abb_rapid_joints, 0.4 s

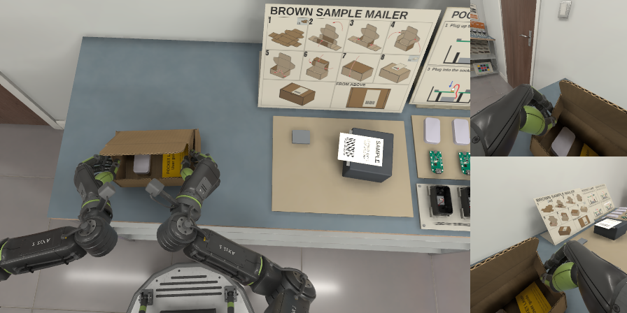R joints 19 18 -51 123 -31 -94 117, 473 -88 138, 67 33 -67, 52 -84 11, 0, tips 16 36 125, 21 55 127, 4 47 123, -12 45 121, -27 49 109. L joints 39 33 -72 125 -16 -101 140, 472 107 138, 67 -34 -65, -53 -84 -11, 2, tips 16 -36 124, 21 -56 126, 4 -50 124, -12 -47 121, -27 -50 109. Torso joints 452. Base. Camera 187 -185 1014, 31 -1 -95, -4 -100 0
T_ROB_R: MoveAbsJ [18.8,18.5,-51.1,122.8,-31.0,-93.9,117.3], vmax, fine, tool0;
T_ROB_R: g_MoveTo 0.5;
T_ROB_R: Set_thumb [16.2,35.5,124.7];
T_ROB_R: Set_index [21.0,54.8,126.8];
T_ROB_R: Set_middle [4.2,47.3,123.4];
T_ROB_R: Set_ring [-12.0,45.3,121.1];
T_ROB_R: Set_little [-27.2,48.8,108.8];
T_ROB_L: MoveAbsJ [38.5,32.8,-72.3,125.0,-16.4,-100.6,139.7], vmax, fine, tool0;
T_ROB_L: g_MoveTo 1.7;
T_ROB_L: Set_thumb [16.2,-36.2,124.4];
T_ROB_L: Set_index [21.3,-55.8,126.2];
T_ROB_L: Set_middle [4.0,-49.9,123.6];
T_ROB_L: Set_ring [-12.2,-47.4,120.9];
T_ROB_L: Set_little [-27.0,-49.7,109.3];
Set_torso [452.5];
Set_base [0.0,0.0,0.0];

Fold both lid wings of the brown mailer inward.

T_ROB_R: MoveAbsJ [17.5,19.9,-53.5,121.7,-32.8,-90.8,120.4], vmax, fine, tool0;
T_ROB_R: g_MoveTo 0.0;
T_ROB_R: Set_thumb [12.7,49.8,119.5];
T_ROB_R: Set_index [20.1,41.9,122.6];
T_ROB_R: Set_middle [4.2,47.1,123.3];
T_ROB_R: Set_ring [-12.0,45.1,121.1];
T_ROB_R: Set_little [-27.3,48.7,108.8];
T_ROB_L: MoveAbsJ [36.9,33.0,-74.3,124.0,-19.5,-98.5,141.1], vmax, fine, tool0;
T_ROB_L: g_MoveTo 0.5;
T_ROB_L: Set_thumb [13.7,-48.2,120.2];
T_ROB_L: Set_index [20.1,-43.9,122.3];
T_ROB_L: Set_middle [4.0,-49.7,123.5];
T_ROB_L: Set_ring [-12.2,-47.3,120.8];
T_ROB_L: Set_little [-27.1,-49.6,109.3];
Set_base [0.1,-0.1,0.0];
